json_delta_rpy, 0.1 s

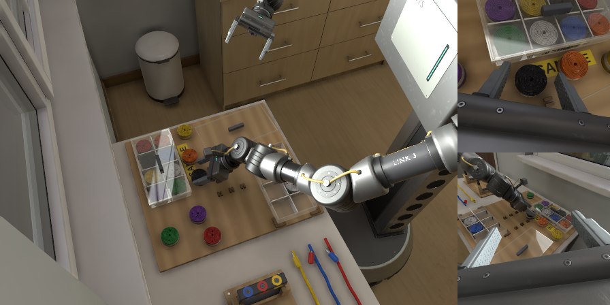R 468 -329 1012, 54 79 -27, 83 -47 30, 110. L 670 -30 780, 69 -20 -69, -27 -96 0, 69. Base. Camera 676 609 1852, -9 -54 -83, -99 16 0

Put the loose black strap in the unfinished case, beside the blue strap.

{"left": {"position": {"x": 0.2, "y": 0.1, "z": -3.7}}}
